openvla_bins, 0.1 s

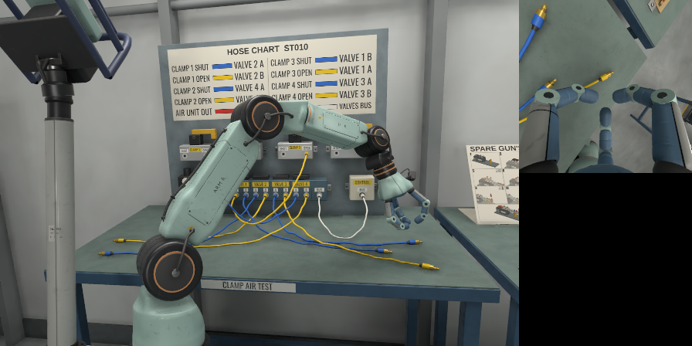R 413 142 980, 42 90 -4, -1 -4 -100, 24, tips 0 -20 132, 17 10 133, -18 10 133. Base. Camera 463, -4 -98 -19

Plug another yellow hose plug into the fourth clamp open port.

130 142 129 127 135 126 43 128 128 128 128 128 128 128 128 128 128 128 128
